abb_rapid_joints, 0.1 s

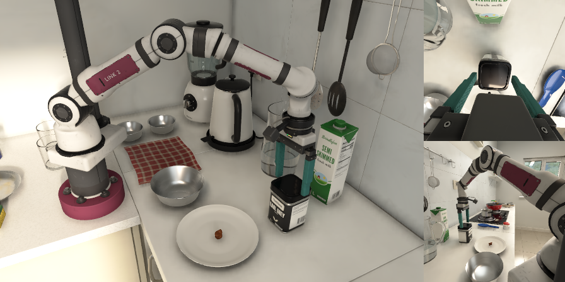R joints -11 52 61 -24 77 -59, 523 96 130, 4 -3 -100, 76 -65 5, 80. Camera 555 -565 618, -29 81 -51, 94 34 0
MoveAbsJ [-11.4,51.5,61.2,-24.2,77.3,-59.1], vmax, fine, tool0;
g_MoveTo 80.0;

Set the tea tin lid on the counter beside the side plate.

MoveAbsJ [-10.6,52.8,59.0,-23.5,79.6,-61.4], vmax, fine, tool0;
